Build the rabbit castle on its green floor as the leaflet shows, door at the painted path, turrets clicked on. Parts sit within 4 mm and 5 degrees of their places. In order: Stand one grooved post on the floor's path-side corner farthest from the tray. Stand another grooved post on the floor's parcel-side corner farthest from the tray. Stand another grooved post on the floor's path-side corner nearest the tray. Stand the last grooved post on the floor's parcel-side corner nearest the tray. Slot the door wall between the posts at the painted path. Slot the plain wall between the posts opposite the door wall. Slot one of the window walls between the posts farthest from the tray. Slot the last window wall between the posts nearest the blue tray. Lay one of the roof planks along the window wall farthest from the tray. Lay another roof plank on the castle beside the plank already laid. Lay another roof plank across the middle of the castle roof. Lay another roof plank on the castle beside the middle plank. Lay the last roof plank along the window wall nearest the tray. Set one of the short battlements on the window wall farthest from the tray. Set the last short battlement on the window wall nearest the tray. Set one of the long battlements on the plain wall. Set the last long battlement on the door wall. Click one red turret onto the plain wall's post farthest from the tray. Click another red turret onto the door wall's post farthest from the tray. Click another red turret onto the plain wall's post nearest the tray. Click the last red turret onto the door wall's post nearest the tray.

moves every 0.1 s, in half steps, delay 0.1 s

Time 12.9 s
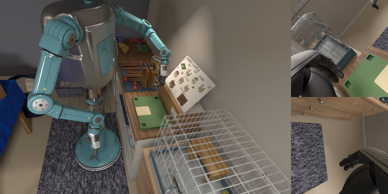C541 R445723374444583497556535425096t515488623i521606624m504606625e401631374 L555670497500600501497499600044t515483624i521424625m504423625e511595567

L496516589500554500500e499498503
L490516591500554500500
L482516593500554500500
L473518594500554500500
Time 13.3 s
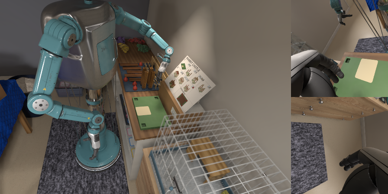C541 R445723374444583497556535425096t515488623i521606624m504606625e401631374 L554673516500600500537500593044t515483624i521424625m504423625e510596568

L464518595502554499500
L458520596503554501500
L452520598503554501500
L448520598503554501500
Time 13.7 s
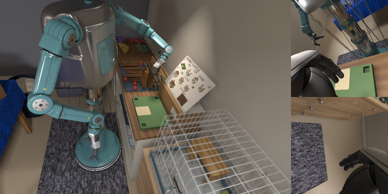C541 R445723374444583497556535425096t515488623i521606624m504606625e401631374 L546677537500600499570500572044t515483624i521424625m504423625e508597571

L443522598503554501500
L446520592502550499500
L449520581500544500500e481488526
L461516562501532502500
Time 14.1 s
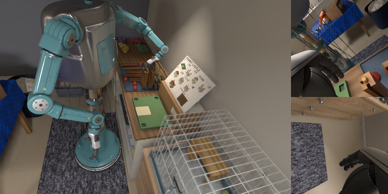C541 R445723374444583497556535425096t515488623i521606624m504606625e401631374 L535681557501600499591500540044t515483624i521424625m504423625e503595577

L475512539501522502500
L487508520500512500500
L495504508502504499500
hold
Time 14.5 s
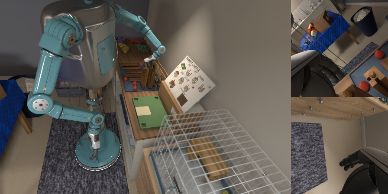C541 R445723374444583497556535425096t515488623i521606624m504606625e401631374 L530684565500600499596500527044t515483624i521424625m504423625e501594580

hold
L502502496500502500500
L506504494
L506512494500502500500
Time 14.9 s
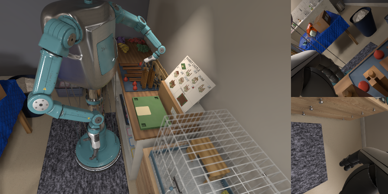C541 R445723374444583497556535425096t515488623i521606624m504606625e401631374 L530684564500600500597500526044t515483624i521424625m504423625e501594580

L506522494501502502500
L504530495
L501534497
L500536500
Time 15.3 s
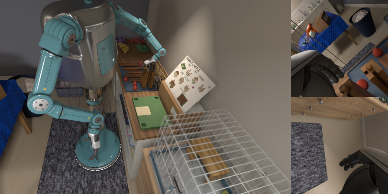C541 R445723374444583497556535425096t515488623i521606624m504606625e401631374 L531689563499600500597500525044t515483624i521424625m504423625e503598576

L500534500
L500524500
L500516500
hold
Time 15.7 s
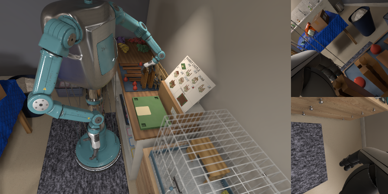C541 R445723374444583497556535425096t515488623i521606624m504606625e401631374 L531695563499600500597500525044t515483624i521424625m504423625e504602572

L500502500
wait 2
Lt500495500i500506500m500505500
Lt500489500i500511500m500511500
Lt500488500i500512500m500512500
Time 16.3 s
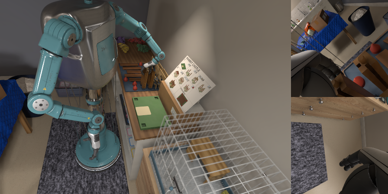C541 R445723374444583497556535425096t515488623i521606624m504606625e401631374 L531696563500600500597500525043t515482624i521424625m504424625e504603572

Lt500490500m500511500
Lt500501500i500501500m500500499
Lt501488496i500508497m500503498
L500502500t503474491i499516494m500506496
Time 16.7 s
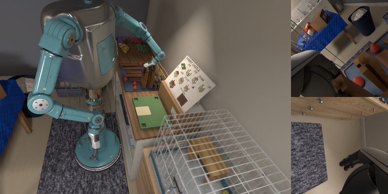C541 R445723374444583497556535425096t515488623i521606624m504606625e401631374 L531696563500600500597500525029t515477625i521433626m504433626e504603572

Lt504466487i499521492m500510496
Lm500510496
Lt503468488i499522492m500511496
hold
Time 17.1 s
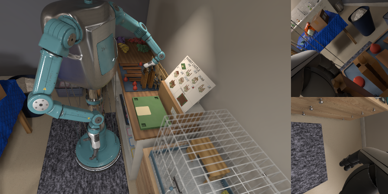C541 R445723374444583497556535425096t515488623i521606624m504606625e401631374 L531696563500600500597500525025t515473624i521434625m504433625e504603571

hold
hold
L500488500
L500474500
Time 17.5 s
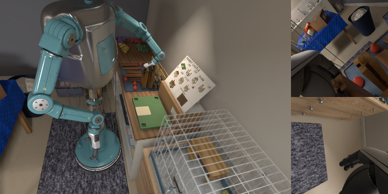C541 R445723374444583497556535425096t515488623i521606624m504606625e401631374 L531696563500600500597500525025t515474624i520434625m503434625e504603571

L500452500
L500436496
L496434482500494500500
L489442462500486500500
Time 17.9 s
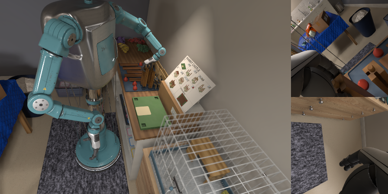C541 R445723374444583497556535425096t515488623i521606624m504606625e401631374 L531685562500600501597500526025t515474624i520434625m503434625e502597578

L482460436498476501500e492472521
L475480410498468501500
L472494390500460500500
L470504380498456501500
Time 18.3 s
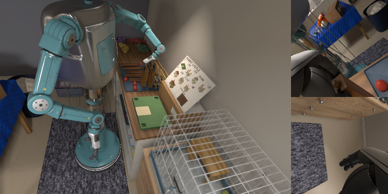C541 R445723374444583497556535425096t515488623i521606624m504606625e401631374 L526678547500600501590499544025t515474624i520434625m503434624e500591582

L473508376498454501500
L478508373497454499500
L484508371497452499500
L488510371498452501500e519524467
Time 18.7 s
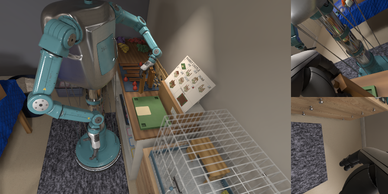C541 R445723374444583497556535425096t515488623i521606624m504606625e401631374 L521679520500600501570499571025t515474624i520434625m503434624e500595581

L496510371500452500500e526524458
L505508370499452498500e528528450
L509508370499454498500t502468487e530532442
L516508370499454498500e531532432
